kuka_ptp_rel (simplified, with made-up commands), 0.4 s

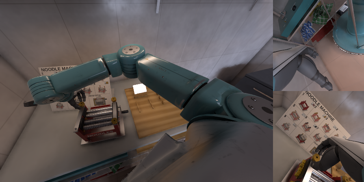R joints 100 6 -99 84 59 -96 112, 553 -27 972, 0 0 -100, 83 -56 0, 35, tips 15 22 124, 24 72 126, 6 72 125. L joints -55 20 0 110 0 -35 1, 25 337 609, -38 27 -89, -88 21 43, 96, tips 15 12 123, 21 -106 124, 4 -106 125. Torso joints 299. Base. Head -41 45. Camera 133 -53 1358, 54 -47 -70, -66 -75 0

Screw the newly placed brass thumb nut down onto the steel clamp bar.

R: PTP_REL {A1 1.37, A2 14.13, A3 -1.82, A4 11.49, A5 -1.15, A6 28.66, A7 -37.64}
L: PTP_REL {A1 0.06, A2 0.09, A3 -0.02, A4 -0.12, A5 0.12, A6 0.07, A7 0.00}
